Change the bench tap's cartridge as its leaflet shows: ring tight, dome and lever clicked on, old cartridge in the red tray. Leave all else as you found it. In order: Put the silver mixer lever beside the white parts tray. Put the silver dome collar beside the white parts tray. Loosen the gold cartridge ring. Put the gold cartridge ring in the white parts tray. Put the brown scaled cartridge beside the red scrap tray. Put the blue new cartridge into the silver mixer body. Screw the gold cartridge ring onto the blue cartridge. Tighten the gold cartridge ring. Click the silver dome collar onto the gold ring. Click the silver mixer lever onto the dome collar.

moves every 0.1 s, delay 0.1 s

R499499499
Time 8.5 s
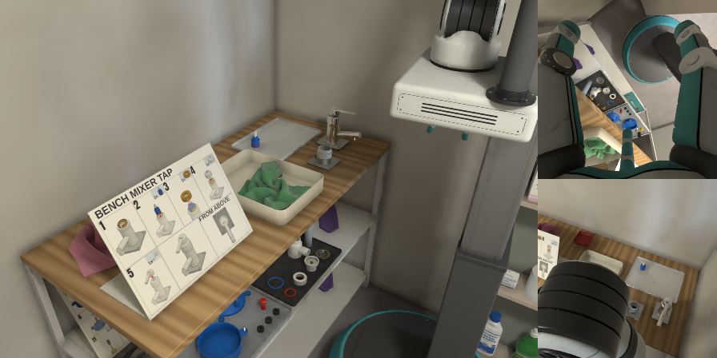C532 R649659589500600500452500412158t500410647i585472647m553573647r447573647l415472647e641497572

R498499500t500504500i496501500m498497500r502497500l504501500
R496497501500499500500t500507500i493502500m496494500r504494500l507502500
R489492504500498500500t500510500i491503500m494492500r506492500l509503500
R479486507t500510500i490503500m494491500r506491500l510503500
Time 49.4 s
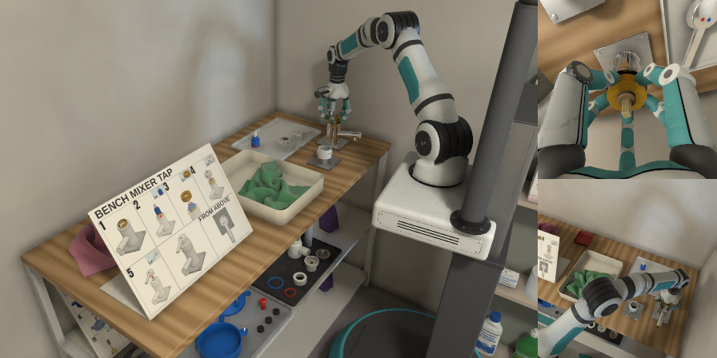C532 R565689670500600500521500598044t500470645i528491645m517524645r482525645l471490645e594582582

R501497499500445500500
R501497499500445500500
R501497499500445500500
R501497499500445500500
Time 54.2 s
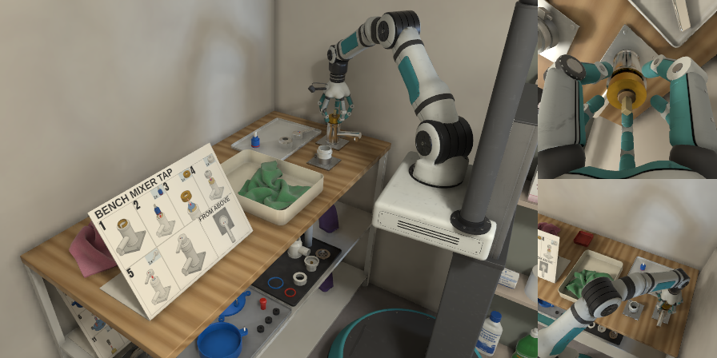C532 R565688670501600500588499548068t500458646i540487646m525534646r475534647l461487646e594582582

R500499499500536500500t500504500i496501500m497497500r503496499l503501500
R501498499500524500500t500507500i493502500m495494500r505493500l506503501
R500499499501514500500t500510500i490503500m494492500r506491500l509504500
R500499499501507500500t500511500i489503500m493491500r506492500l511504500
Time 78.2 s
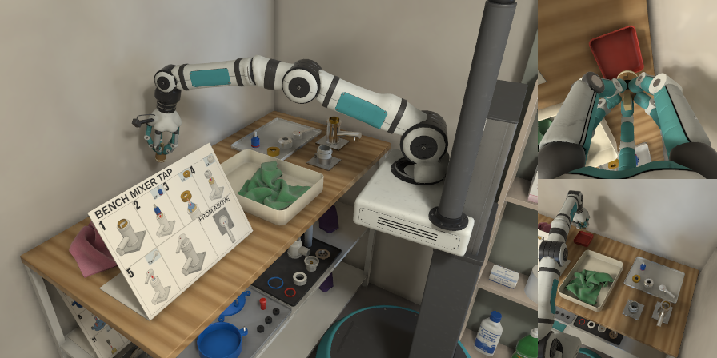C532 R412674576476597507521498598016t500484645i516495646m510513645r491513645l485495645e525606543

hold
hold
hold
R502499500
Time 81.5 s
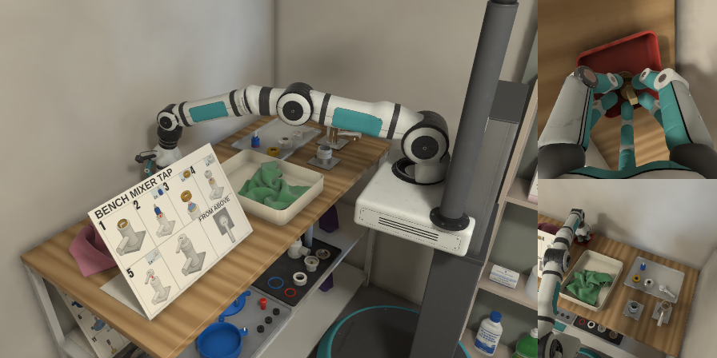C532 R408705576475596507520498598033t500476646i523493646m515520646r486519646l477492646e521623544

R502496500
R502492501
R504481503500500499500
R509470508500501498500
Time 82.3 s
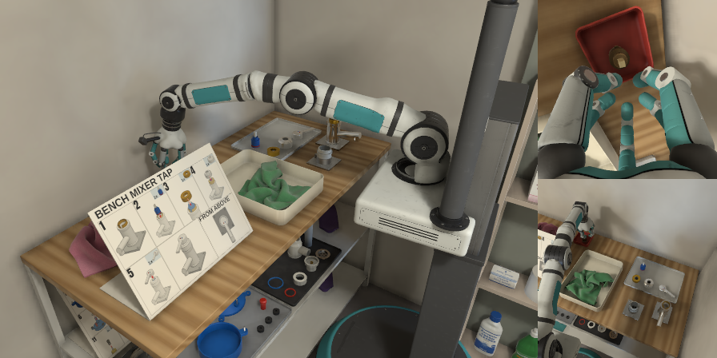C532 R417689586482598506528499596035t500474646i525492646m515521646r485521646l475492646e525613550

R545494548494523492500
R545497549495523493500
R546499549496522494500
R546499548497522495500
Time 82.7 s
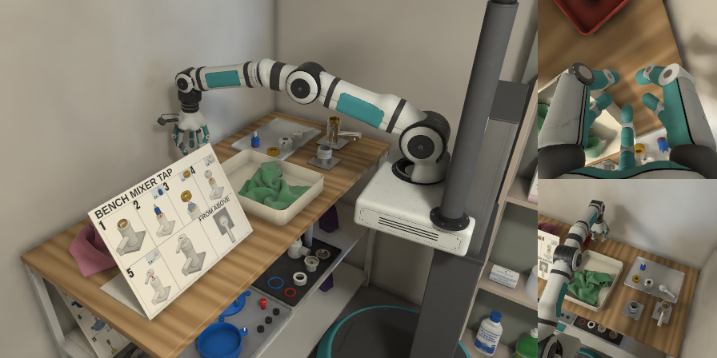C532 R435687606495600502557501582043t500470646i529491646m517524646r483524646l471491646e530611560

R546499548498522497500
R545499548499522498500
R546499548499522499500
R546499548500523499500
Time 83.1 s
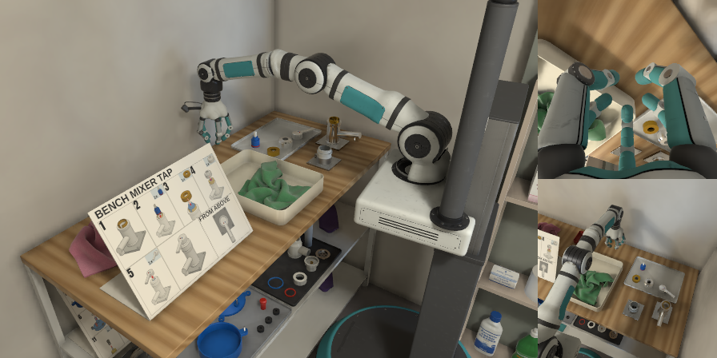C532 R452687625499600500578501563043t500470646i529491646m517524646r483524646l471491646e536608567

R546499548500524500500
R545500547500524500500
R544501546501521500500
R541505543501517500500
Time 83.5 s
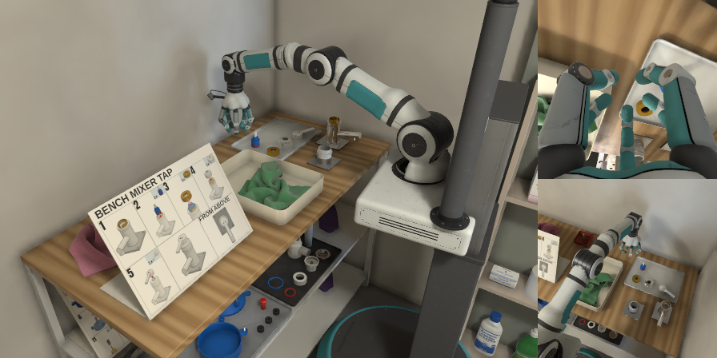C532 R471688646499600500595501532043t500470646i529491646m517524646r483524646l471490646e544606577

R534509535500512500500
R525513525500507500500
R513511514501503500500
R505507504
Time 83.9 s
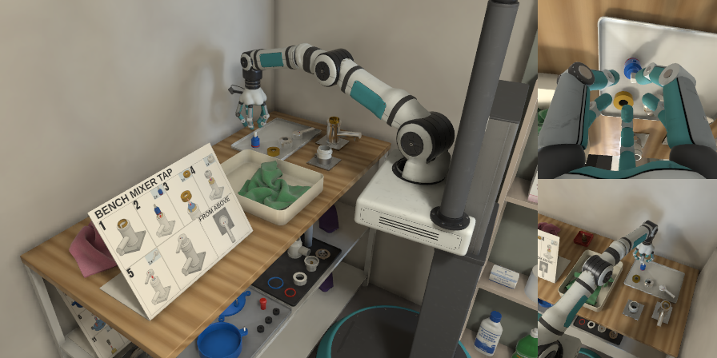C532 R485692662499600500599501513043t500470646i529491646m517524646r483524646l471491646e550612585

hold
R501499499
hold
hold
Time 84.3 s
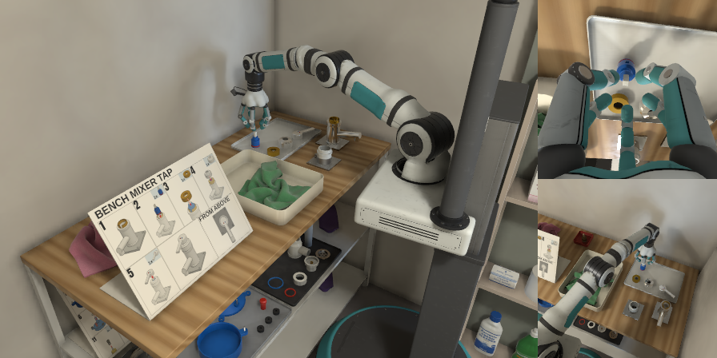C532 R486693663499600501599501513043t500470646i529491646m517524646r483524646l471490646e550612585

hold
hold
R500499498
R500499497
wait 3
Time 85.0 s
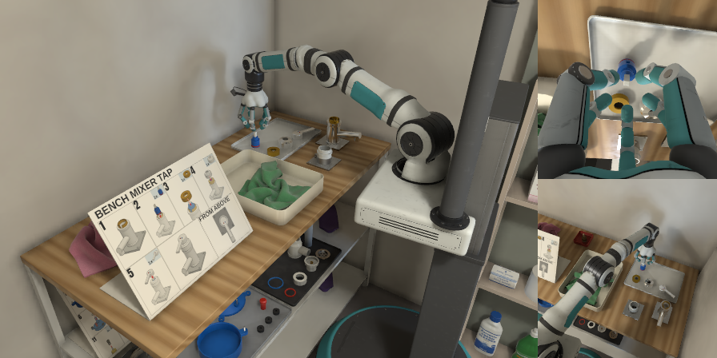C532 R485693662499600501599501513043t500470646i529491646m517524646r482524646l471490646e550611585

R500502499500502500500
R500506499500503500500
R500513498500507500500
R500519498500510500500
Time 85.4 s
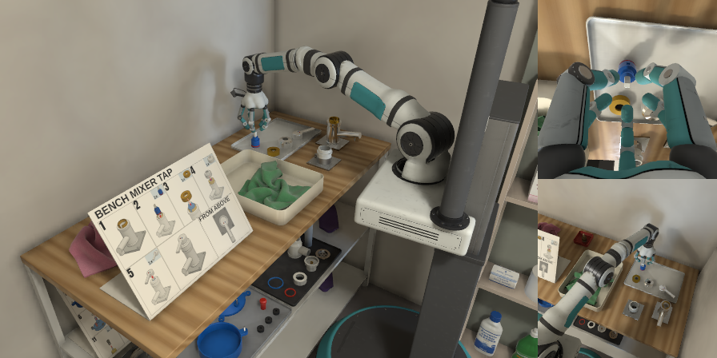C532 R485696662499600501600500507043t500470646i529491646m517524646r483524646l471490646e550613585

R500522498500508500500
R500520499t500501500i499500500m499499500l501500500
R500514499t500505500i496501500m497496500r503497500l504502500
R501508499t500508500i493502500m495493500r505494500l508503500
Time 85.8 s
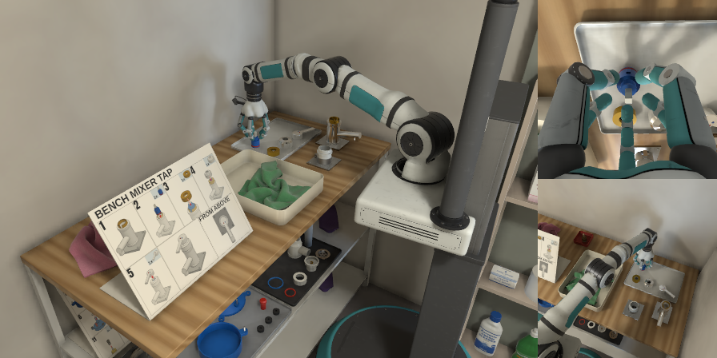C532 R485705662500600500600500500043t500471646i529491646m517524646r483524646l471491646e549616586

R501502499t500510500i490503500m494491500r506491500l510504500
Rt500511500i489504500m493490500r506491500l511504500
Rt500505500i489504500m497496500r506492500l510503500
Rt500505500i495502500m496495500r503496500l505501500
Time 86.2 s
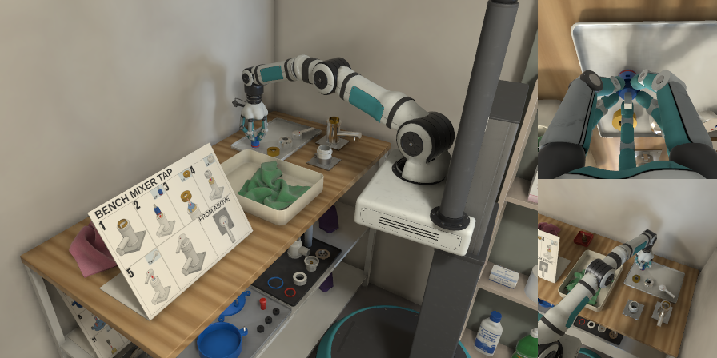C532 R485706662500600501600500500020t500482647i518494647m511515648r489515647l483495647e549617586

Rt500502499i499501499m498497498r501499499l502500499
R501500499t500514492i482506488m487482487r511485488l518506488
Rt500525483i467511474m479471472r520473474l532510474
Rt500531477i461513464m475465462r524467465l539513464
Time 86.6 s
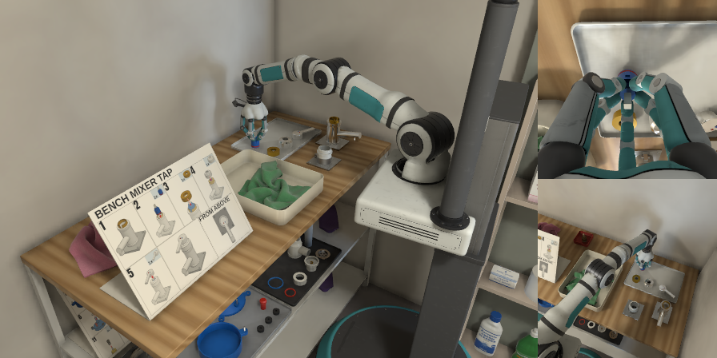C532 R485706662500600500600500500017t500483646i516495646m510514647r490513646l484495646e549617586

Rt500531476i460513463m475464461r524467464l539512463
R501496499
R501491499r524468465l538512465
R501478499
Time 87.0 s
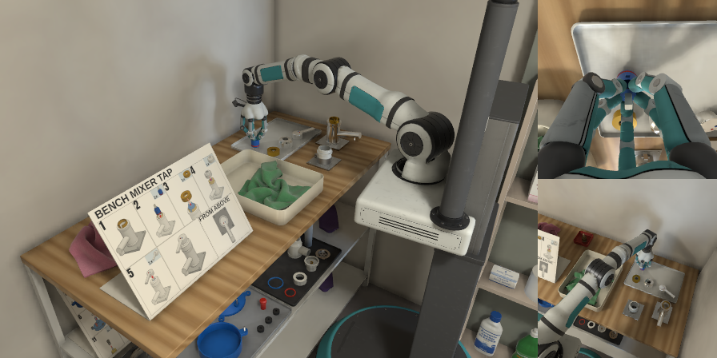C532 R485705662500600500600500500016t500485645i516495646m509514646r490512645l486496645e549617586

R503464500
R511451500500501500500
R522446501
R532453502499494500500
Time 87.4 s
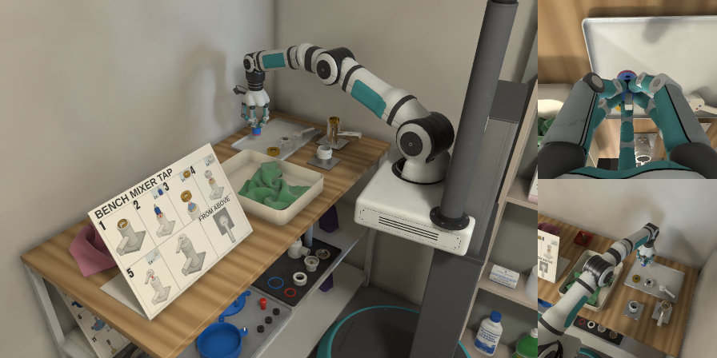C532 R489687662499600501600501500016t500485645i516495646m509514646r490512645l485496645e553604584

R537466502499483499500
R532479501500470499500
R525486501500460500500
R522491501500457500500
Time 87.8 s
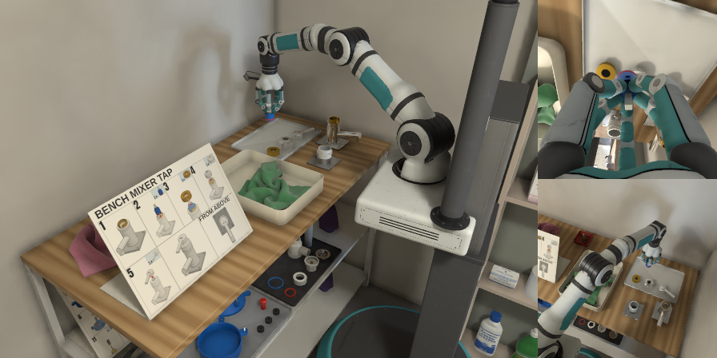C532 R502676663500600500592500539016t500485645i516495646m509514646r490512645l485496645e560592582

R524491502500457500500i461513463m476463460r525469465l538511465
R527491501500457499500
R529491501500457499500
R530491501500457500500
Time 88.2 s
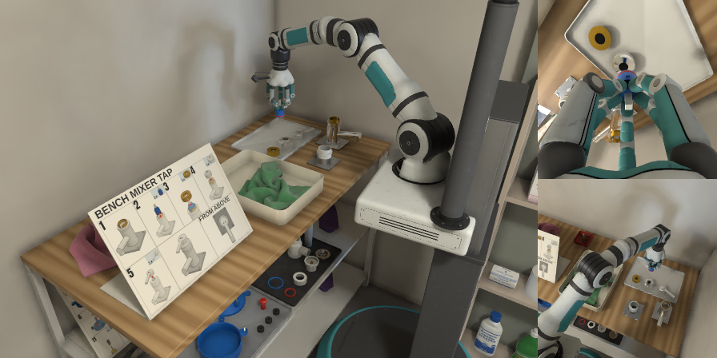C532 R513673665500600500552500586016t500485645i516495646m509514646r491513645l486496645e566585581

R531491502499457500500
R532492502500458500500
R531492502500458500500
R531491501500458500500
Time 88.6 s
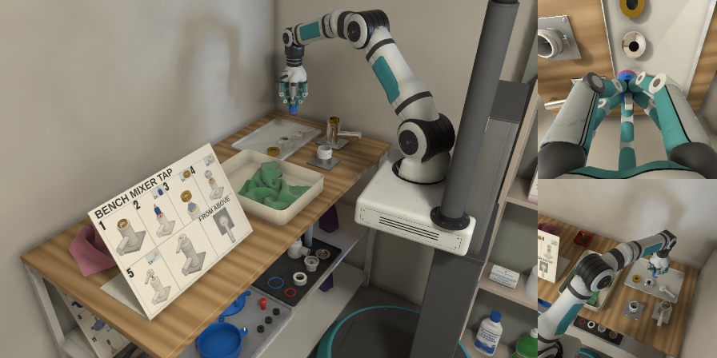C532 R526670666499600500492500600016t500485645i516495646m509514646r491513645l486496645e573580579

R532491501500458499500
R531491501500458499500
R530491502500458500500
R529493502500458500500
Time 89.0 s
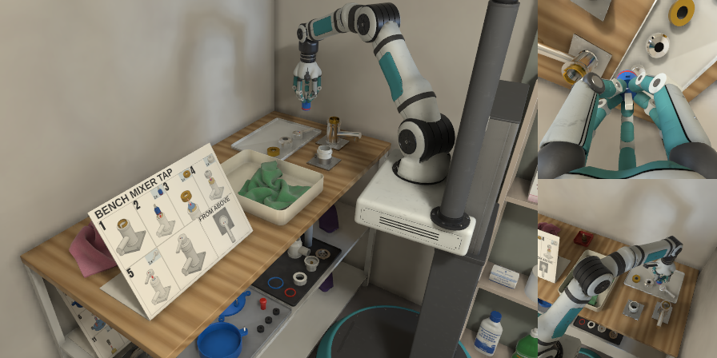C532 R539667667500600500435500576016t500485645i516495646m509514646r491513645l486496645e579575578

R528494501500457500500
R525494501500457499500
R523495500500457499500
R526496501500460500500
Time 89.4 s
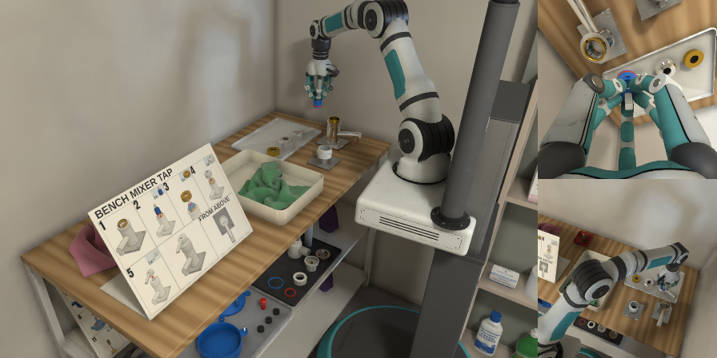C532 R550665668500600500403500523016t500485645i516495646m509514646r491513645l486496645e584572577

R530498501500467500500i460513462m477463460l538511466
R534505502500483500500
R533513502500497500500
R522524500500503500500
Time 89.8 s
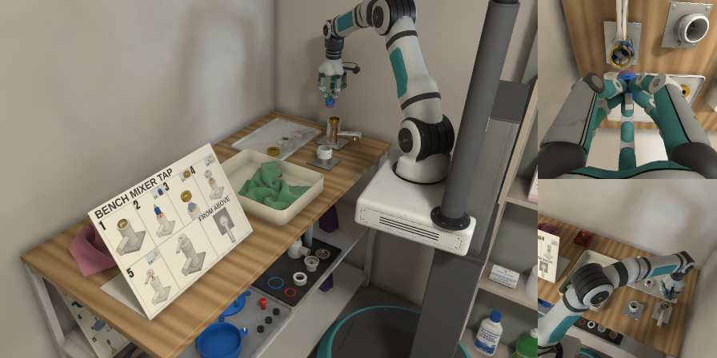C532 R563668670500600499400500495016t500485645i516495646m510514646r491513645l486496645e589571577

R508528499
R500521498
R500510499
R501503499
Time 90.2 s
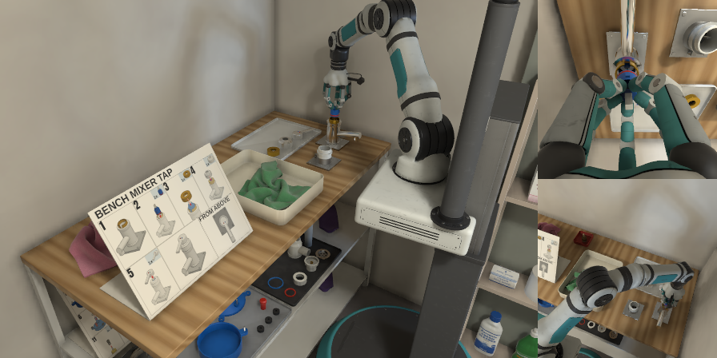C532 R565676670500600500400500497016t500485645i516495646m510514646r491513645l486496645e589573579

Ri460514461l537510467
hold
hold
R500499498500501500500
R500501498500503500500
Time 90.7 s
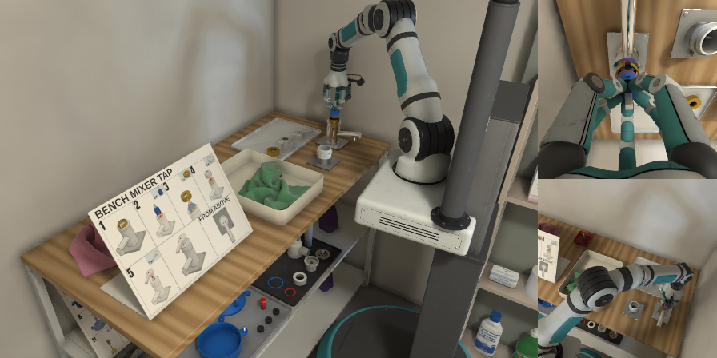C532 R565677670500600500400500497016t500485645i516495646m510514646r491513645l486496645e589573580

R501504498
R501507499500502500500
R501508499
R500508499
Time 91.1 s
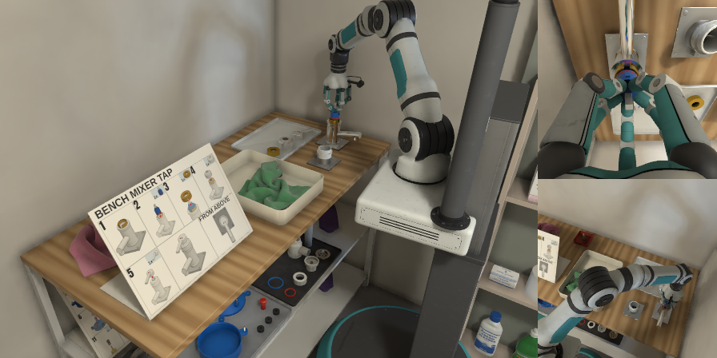C532 R565679670500600499400500500016t500485645i516495646m510514646r491513645l486496645e589574580

R500508499
R500508499
R501508499501500500500i460514460m477462459r524469466l536511468
R501507499
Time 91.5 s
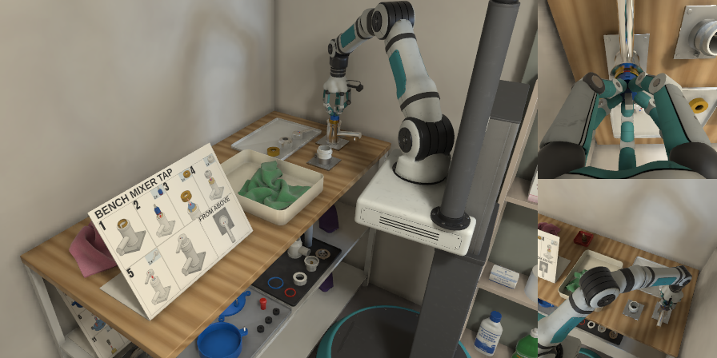C532 R565684670500600499400500500016t500485645i516495646m510514646r491513645l486496645e589576582

R500505499
R500503499
hold
hold
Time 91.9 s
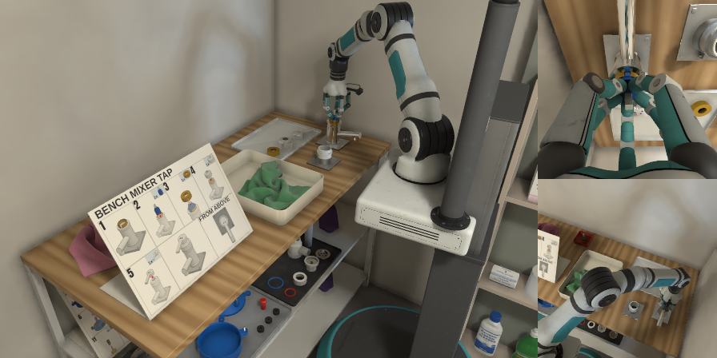C532 R565686670500600500400500500016t500485645i516495646m510514646r491513645l486496645e588576582

R501498498t500524484i467512472m481469472r520475477l529508478
R501497498t500509496i487505493m493488493r508491494l511503494
Rt500499500i499500500m500499500r500500501l500500501
R500498499i501500500m501500500r500500499l499500500
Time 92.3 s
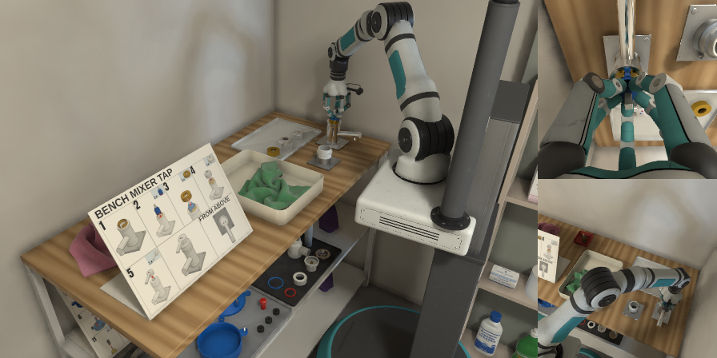C532 R565686670500600500400500500018t500483646i517494647m510514647r490514646l484495646e588576582

Rt500500499m500500499r500500499
Rt500500499i500500499m500500499r500500499l500500499
Rt500498499i501499499m501502499r499502499l498499499
Rt500496499i503499499m502503499r498503499l497499499
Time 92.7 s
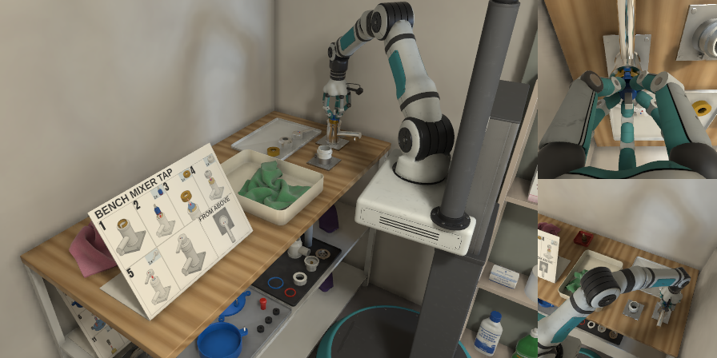C532 R565686670500600500400500500022t500481646i519494646m511516647r489515646l483495646e588576582

R501497499t500499499i501500499m501501499r499501499l499499499
R501495499t500496500i504499500m503504500r497504500l496498500
R500489499t500493501i507498500m504506500r495506501l492497501
R500477499t500489502i510497501m506508501r493509502l489496502
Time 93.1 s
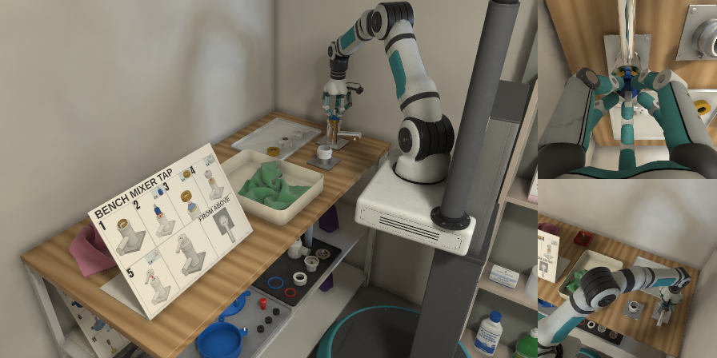C532 R565684670500600500400500500031t500477645i522493646m514520646r486519645l479493645e589575581

R495469497500499500500t500488501i512496501m507509500r493510501l487496501
R481472491500495500500t500488501i512496501m507510501r493511501l487496501
R464482486500487500500t500488500i512496500m507510500r493511500l488496500
R449496481500472500500t500491500i509497500m506508500r494508500l491497500
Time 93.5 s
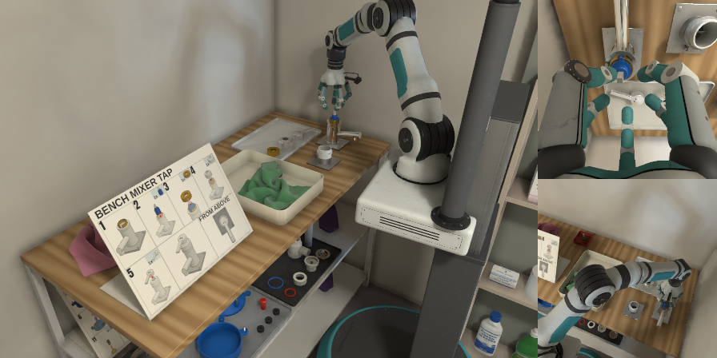C532 R557673667500600500400500491059t500462647i536488647m522530647r478530647l464489647e586572577

R441508478500459500500l494498500
R438515476500455500500
R438518477500455500500
R439520477500454500500
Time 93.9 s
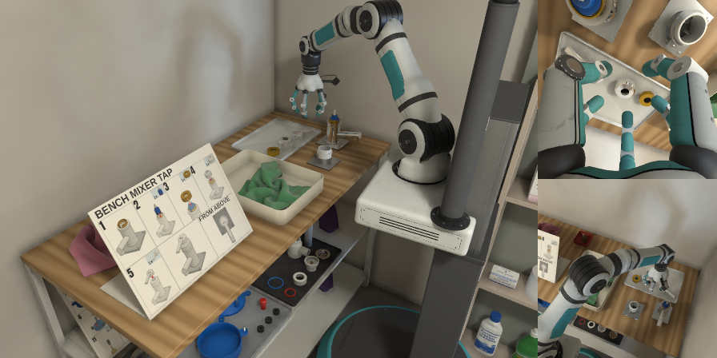C532 R532679657501600500424501435070t500457647i541487647m525535646r475535646l459487647e575574575

R441524478500456501500
R446530479500465501500
R454536482500476501500
R468538488500487501500
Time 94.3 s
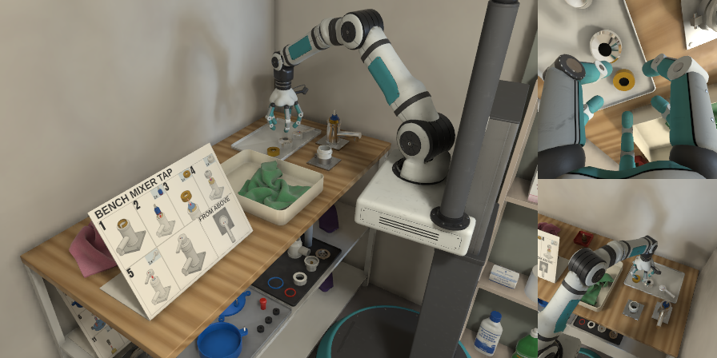C532 R508692648501600500468500405071t500457647i541487647m526535646r474535646l459487647e563582576

R482534493500495501500
R494522497
R499510498
hold
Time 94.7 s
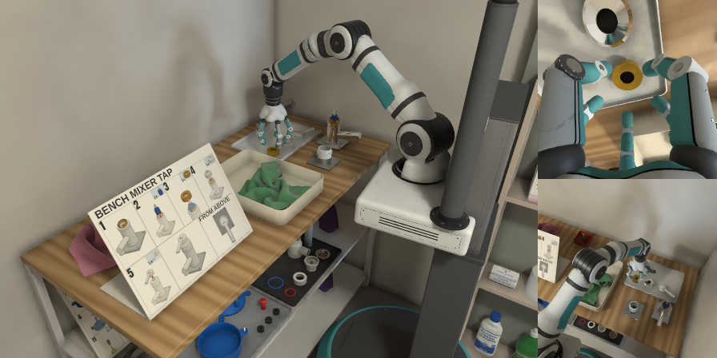C532 R503702646500600500472500404071t500457647i541487647m526535646r474535646l459487647e559588577

R501500500500500500500
hold
hold
hold
hold
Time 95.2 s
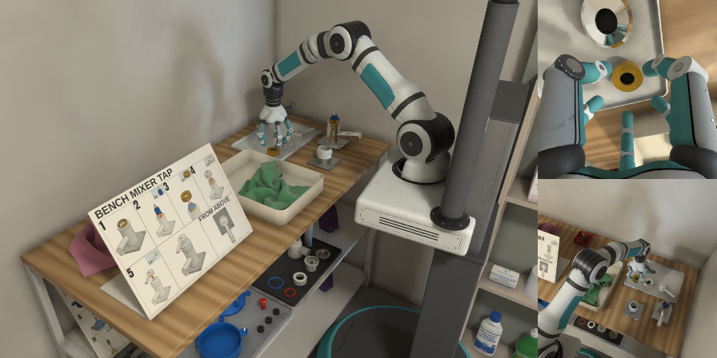C532 R503702647500600500472500404071t500457647i541487647m526535646r474535646l459487647e559588578

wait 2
R501501500
R501504500
R501512500
R500518500
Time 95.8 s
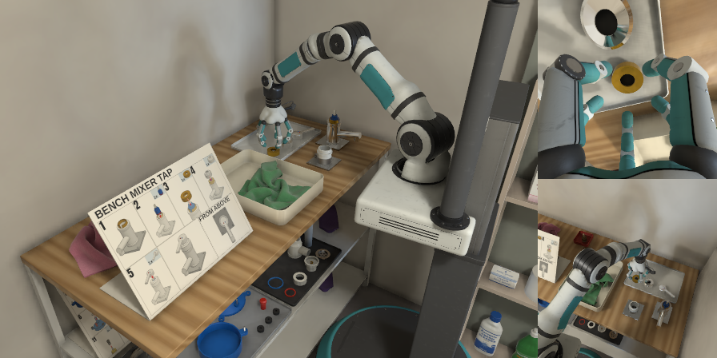C532 R503705647500600500472500404071t500457647i541487647m526535646r474535646l459487647e558590578

R500520500
R500518500t500502500i498501500m499499500r501499500l502501500
R501513500t500506500i495502500m497496500r503496500l505502500
R501507499t500509500i492503500m495493500r505493500l508503500
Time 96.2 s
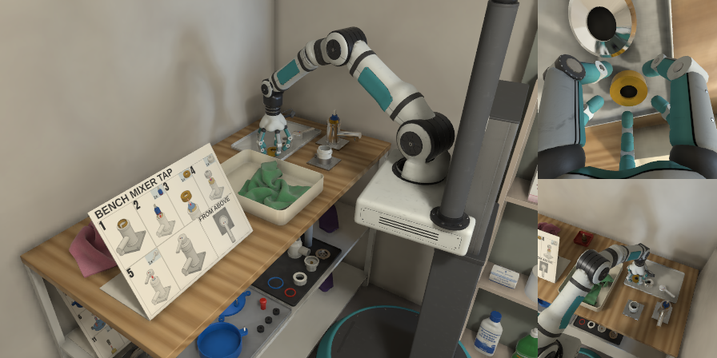C532 R503713647500600500472500404068t500459647i540487647m525534646r475534646l460487647e556594581

Rt500510500i490503500m494491500r506492500l510503500
R501500499t500508500i489503500m493490500r507491500l511503500
Rt500505500i495502500m497496500r503496500l505501500
Rt500504500i498501500m499500500r503496500l505501500
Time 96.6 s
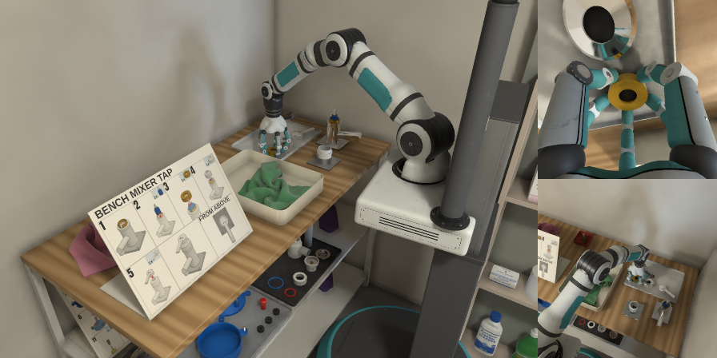C532 R503714647500600500472500404049t500468647i531490647m519526647r481526647l470490647e556594581

Rt500507497i490504496m494491496r506492496l510503496
Rt500520490i473509485m483476485r516478486l527509485
Rt500529482i460513472m475465472r524467473l539513472
Rm476466473r523468474l538512473
Rt500530482i459513470m475464470r525466471l539513471
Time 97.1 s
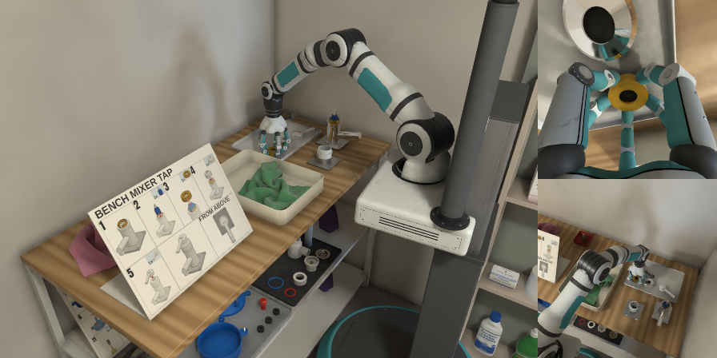C532 R503714647500600500472500404044t500471645i529491646m518526646r482525646l472491646e556594581

R501496500t500530481i458514469m475463468r525465470l540513470
R501491500m475462467r526465469
R501479499
R502466499
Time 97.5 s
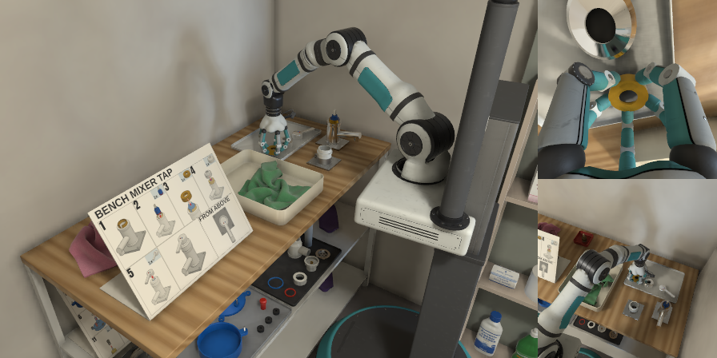C532 R503710647500600500472500404044t500472645i529491646m518526646r482525646l472491645e557592580

R509452502500502500500
R519445506
R533448511500500500500
R545457516500496500500
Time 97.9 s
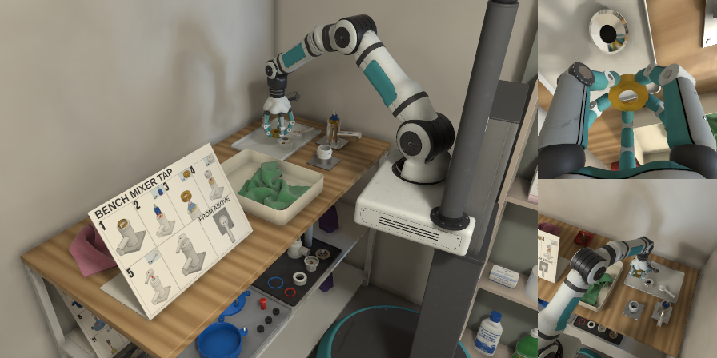C532 R511689650500600501471500404044t500472645i529491646m518526646r482525646l472491645e565581575

R554467519499491500500
R558474520500487500500
R560479520500487499500
R560480521500488499500
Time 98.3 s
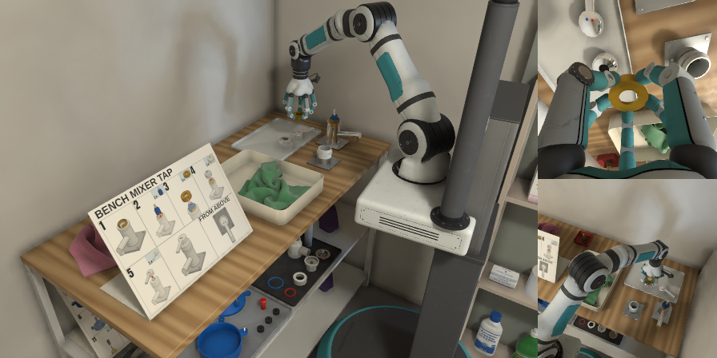C532 R531679657499600500484500401044t500472645i529491646m518526646r482525646l472491645e574575575

R559483520500486499500
R556487519500486500500
R550496516
R542504514500501499500i459515468m476461467l540513470
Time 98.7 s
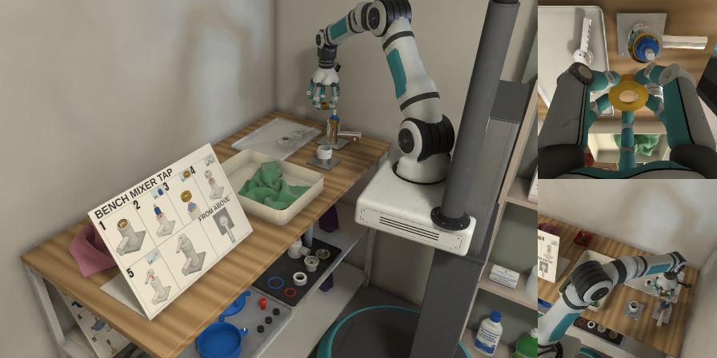C532 R555673667499600500503500400044t500472645i529491646m518526646r482525646l472491645e585572577

R526516508500504499500
R511523503
R502519500
R501509499
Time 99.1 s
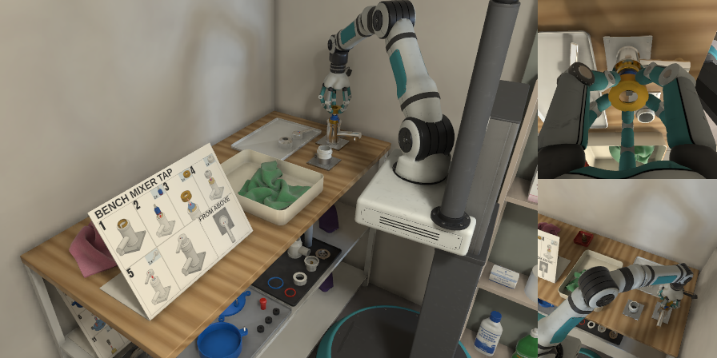C532 R565681670500600499500499400044t500472645i529491646m518526646r482525645l473492645e589575581

R500502498
hold
hold
hold
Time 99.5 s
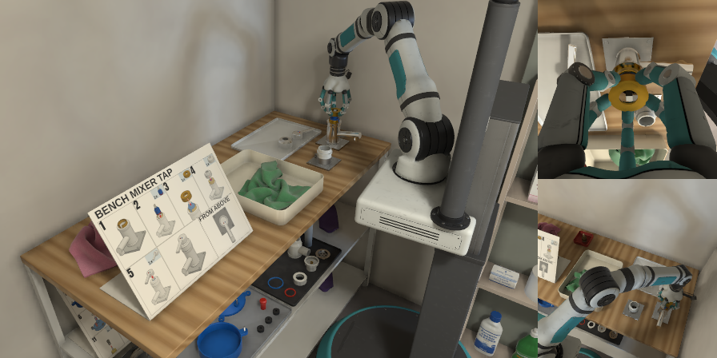C532 R565682670500600500500500400044t500472645i529491646m518526646r482525645l473492645e588575581

hold
hold
R500499498
hold
hold
Rt500530482i459516468r526465469l540513471
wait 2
R501500499
R501502499
R501504499
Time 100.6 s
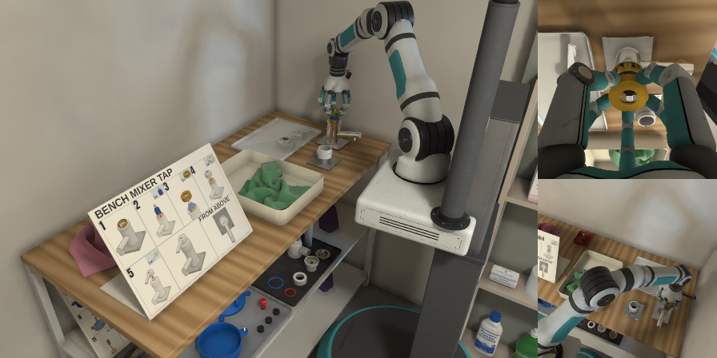C532 R565682670500600500500500400044t500472645i529491646m518526646r483525645l473492645e588575581

R501506498
R501507498
R501507499
R500507499
